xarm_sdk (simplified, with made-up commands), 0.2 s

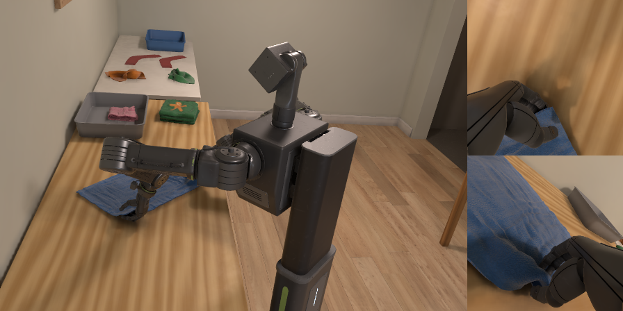R 528 -212 19, 7 2 -100, 98 17 7, 24, tips 12 21 104, 18 57 105, 3 57 105, -10 57 102, -23 58 92. L 511 211 36, 80 34 -50, 53 0 85, 13, tips 12 -27 104, 18 -51 105, 3 -52 105, -10 -51 102, -23 -52 92. Base. Camera -528 1046 964, 51 -73 -46, -78 -61 10
right.set_servo_cartesian([527.9, -212.4, 19.4, 176.1, -0.3, 100.0])
right.set_gripper_position(250)
right.move_thumb(12.3, 21.0, 104.5)
right.move_index(17.8, 57.3, 105.2)
right.move_middle(3.4, 57.4, 105.2)
right.move_ring(-10.3, 57.1, 102.3)
right.move_little(-23.0, 58.5, 92.2)
left.set_servo_cartesian([510.5, 211.0, 36.2, 120.4, -10.4, 106.9])
left.set_gripper_position(133)
left.move_thumb(12.5, -26.6, 104.4)
left.move_index(18.1, -51.5, 104.9)
left.move_middle(3.3, -52.3, 105.0)
left.move_ring(-10.4, -51.1, 102.4)
left.move_little(-23.5, -52.0, 92.1)
base.move(0.0, 0.0, 0.0)

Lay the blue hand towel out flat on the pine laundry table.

right.set_servo_cartesian([524.8, -213.6, 21.2, 176.1, -0.3, 99.9])
right.set_gripper_position(313)
right.move_thumb(12.3, 16.8, 104.5)
right.move_index(17.9, 61.5, 105.2)
right.move_middle(3.4, 61.7, 105.2)
right.move_ring(-10.3, 62.4, 102.3)
right.move_little(-23.1, 63.8, 91.7)
left.set_servo_cartesian([502.7, 217.3, 38.6, 120.4, -10.5, 106.9])
left.set_gripper_position(220)
left.move_thumb(12.4, -21.5, 104.4)
left.move_index(18.0, -57.7, 104.9)
left.move_middle(3.3, -57.5, 105.1)
left.move_ring(-10.4, -57.8, 102.4)
left.move_little(-23.5, -58.3, 92.1)
base.move(0.2, 0.1, 0.0)
